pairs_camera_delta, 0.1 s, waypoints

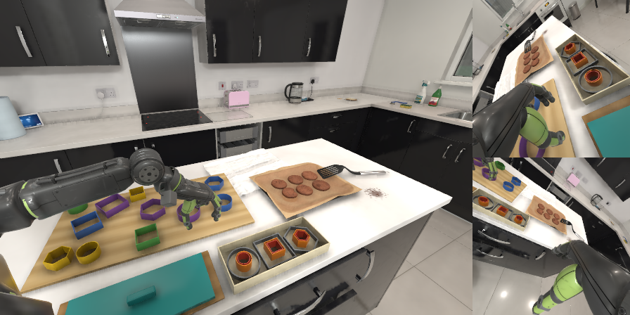R 418 146 248, 0 89 46, -16 -45 88, 96, tips 15 -12 123, 21 106 124, 4 106 125, -13 107 122, -28 104 102. L -94 174 554, 1 89 46, -87 23 -44, 59, tips 15 -10 124, 24 -84 125, 7 -84 125, -10 -40 66, -21 -39 59. Base. Camera 1441, 0 -89 -46

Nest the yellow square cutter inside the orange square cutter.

R: position x=+1 y=+0 z=+0 rotation rx=-0.1 ry=+0.8 rz=+0.4 thumb thumb_x=+0 thumb_y=+0 thumb_z=+0 | L: position x=-30 y=-9 z=+18 rotation rx=-0.1 ry=-8.4 rz=-4.3 grip=+1 thumb thumb_x=+0 thumb_y=+0 thumb_z=+0 index index_x=+0 index_y=+0 index_z=+0 middle middle_x=+0 middle_y=+0 middle_z=+0 ring ring_x=+0 ring_y=+0 ring_z=+0 little little_x=+0 little_y=+0 little_z=+0 | base forward=-1 left=+0 turn_left=+0.0
